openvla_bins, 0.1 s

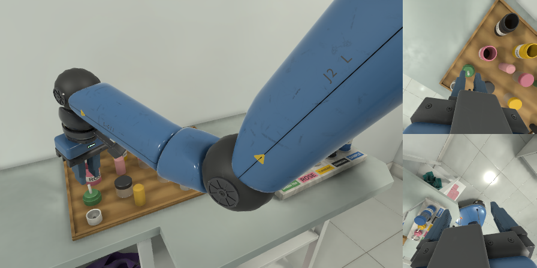R 662 -113 736, -1 86 51, 97 13 -21, 94. L -261 91 600, -20 76 62, 61 -40 69, 22. Base. Camera 475, 1 -86 -51

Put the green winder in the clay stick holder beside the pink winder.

128 128 128 128 128 128 255 128 129 128 128 128 128 60 128 128 128
